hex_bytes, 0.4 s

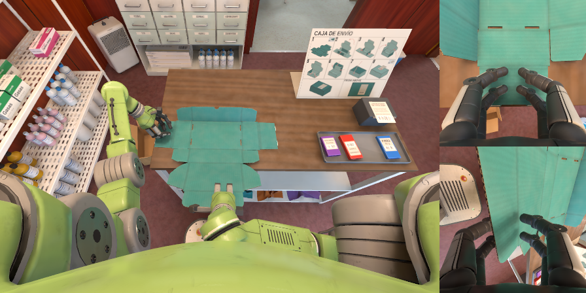R 10 626 130, 1 89 47, 4 -47 88, 29, tips 19 -25 146, 18 20 145, -18 20 145, -18 -21 145. L -243 705 442, 46 89 -2, -5 1 -100, 16, tips 18 16 146, 18 -16 147, -18 -16 146, -18 15 146. Base. Head 0 63. Camera 731, 0 89 46, 100 0 0

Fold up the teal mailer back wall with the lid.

8059616D573B80A7F382980075580B80088280580087980E80077D80E7FB7FE802800800800DF5800800800800800800800800800800810800800800800800800
